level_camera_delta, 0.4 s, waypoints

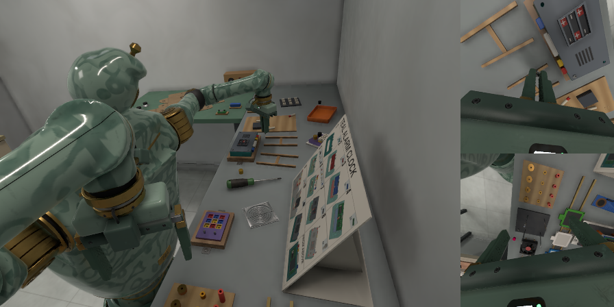R -166 323 253, -1 100 1, 98 1 21, 110. L 88 503 1007, 0 100 1, -51 -1 86, 8. Base. Camera 1404, -6 51 86, 99 12 0

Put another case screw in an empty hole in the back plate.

R501500500 L437500561500432500492 B500500500
